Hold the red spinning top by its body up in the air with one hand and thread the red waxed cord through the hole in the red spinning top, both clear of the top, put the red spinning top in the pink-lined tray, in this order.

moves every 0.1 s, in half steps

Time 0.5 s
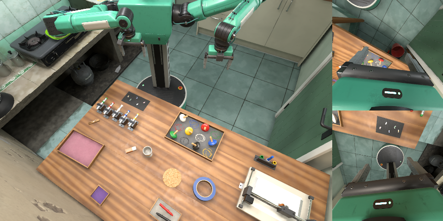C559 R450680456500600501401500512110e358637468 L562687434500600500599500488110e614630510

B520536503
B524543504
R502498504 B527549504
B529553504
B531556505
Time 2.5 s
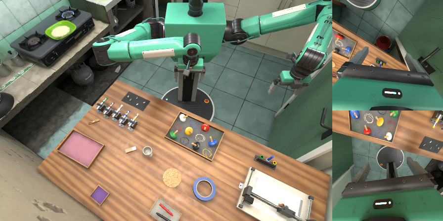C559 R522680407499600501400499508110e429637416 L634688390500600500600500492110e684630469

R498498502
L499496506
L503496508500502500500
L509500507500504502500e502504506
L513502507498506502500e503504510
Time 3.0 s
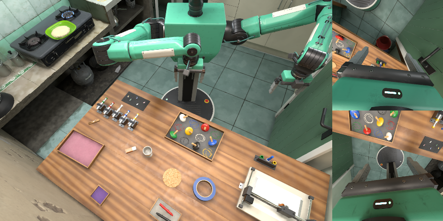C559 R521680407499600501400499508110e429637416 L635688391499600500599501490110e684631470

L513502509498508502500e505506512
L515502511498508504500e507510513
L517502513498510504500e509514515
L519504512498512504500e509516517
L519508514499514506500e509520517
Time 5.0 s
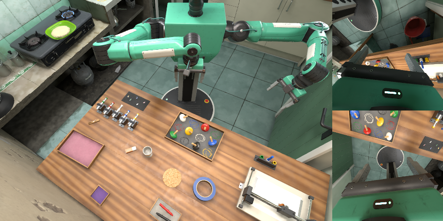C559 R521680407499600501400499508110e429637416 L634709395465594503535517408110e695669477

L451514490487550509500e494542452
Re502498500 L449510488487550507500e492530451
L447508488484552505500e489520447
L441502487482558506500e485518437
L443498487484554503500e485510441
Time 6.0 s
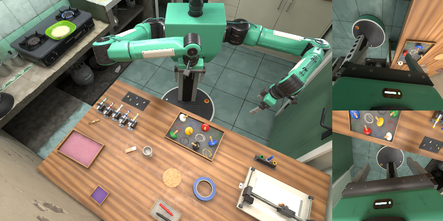C559 R521680407499600501400499508110e429636416 L607711389469594514441493420110e687675450

Re500502498 L465488495488544495500e480474458
L470488497487544493500e479468460
L474486496489542493500e481468463
L478486496489538493500e479468466
L482488498491534493500e479466470
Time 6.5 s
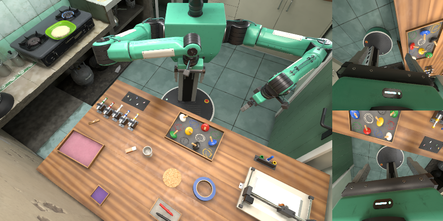C559 R521680407499600501400499508110e429636416 L600708387481597514414491450110e682666440

L486486497493532493500e482466473
L488486497493530493500e482464477
L492488499493526493500e485468483
L494488501493524493500e485470485
L494488501495520492500e485472485
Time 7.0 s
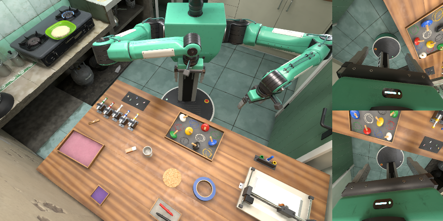C559 R521680407499600501400499508110e429636416 L599705386492599512403495475110e678657435

L496490500497518492500e487476487
L498490498498514494500e489478491
L498492498498512496500e491482493
L498494502498510496500e491488493
L498494502
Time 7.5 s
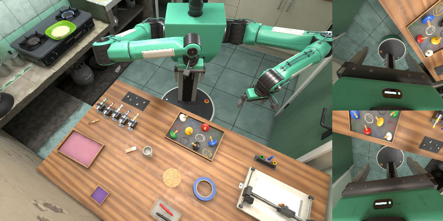C559 R521680407499600501400499508110e429636416 L598703385498599511401499487110e676651433

L498496502500502498500
hold
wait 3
L496496504
hold
hold
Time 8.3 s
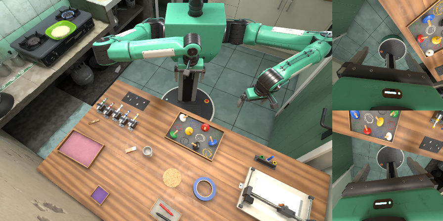C559 R521680407499600501400499508110e429636416 L598703385499599511401500487110e675651433

R510516495494502501460 L498496504498500500460
R525538486488506503460 L498496502498500500460
R540560477482508506464 L498498502500500500460
R552574470479510508500 L498500502500500500460
R557580467476512506500 L500500502500500500460
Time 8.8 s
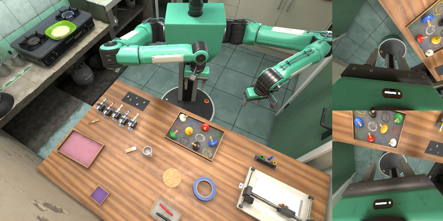C559 R530693402495599489401496514070e439638411 L598703385499599510401500487043e675651433

R557580467474512506500 L500498502500500500466
R555582467474512506500
R555580467474512504500e585516479
R551582466472510502500e581524481
R547582466472510502500e579532483
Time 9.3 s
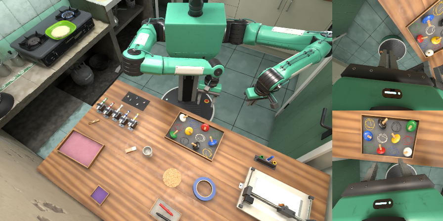C559 R544713393488594470403495525062e461643404 L598702385498599510401500487007e675651433

R535580469476510502500
R522574470478508502500
R506570471482506502500
R496568474484506501500
R492554481
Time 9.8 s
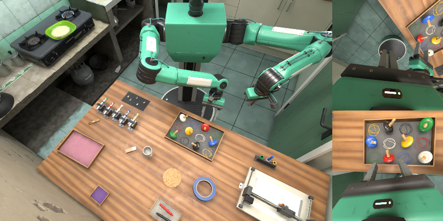C559 R551737384482586452406499534062e475653402 L598703385498599510401500487007e675651433

R493538489
R496520496
hold
hold
hold
hold
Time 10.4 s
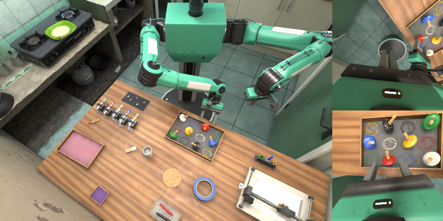C559 R550742382481585451406499534062e475656401 L598703385498599510401500487007e675651433

hold
R496496502
hold
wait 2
R494516497
R491534491
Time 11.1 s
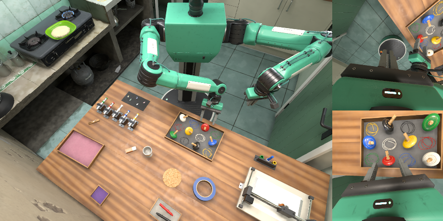C559 R550743381482585451406499534062e475657401 L598703385498599510401500487007e675651433

R491538489 L496498502
R491532491
R493524493
R494520495
R496520496
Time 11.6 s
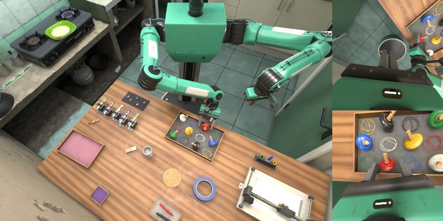C559 R548752378481585451406499534062e475662400 L598703385498599510401500487007e675651433

R496518496498498500500
R498512498
hold
R498498502
hold
R498498502500500500460
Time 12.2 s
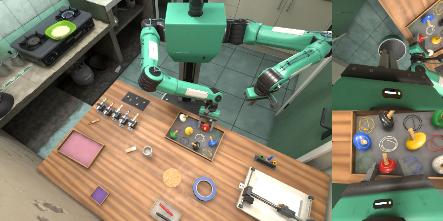C559 R548755378482585450406500534062e475664400 L598703385498599510401500487007e675651433

R498498502500500500460
R498498502500500500460
R498498502500500498490
R498496502500500498490
R498486502500500500490
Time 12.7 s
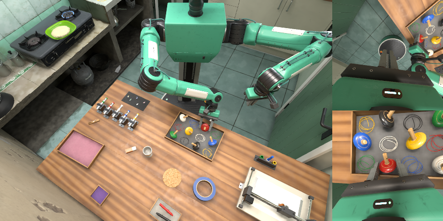C559 R548755378482585450406500534048e475664400 L598703385498599510401500487007e675651433

R498474502
R498460502
R498444502 L494498502
R496414502502494500500 L474504502
R491390507502486500500 L448512502
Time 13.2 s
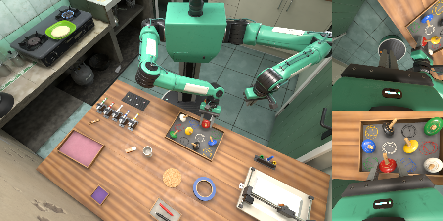C559 R548741378483585450405500532048e471655401 L596703385498599510401500487007e674651431

R465390517504474500500 L416520501e449486442
R438404527506464499500 L392526499e430484428
R417418535506458499500 L380528500e419490423
R405432540504458500500 L382530502e413496425
R403438542502458498500 L386530500e412498431
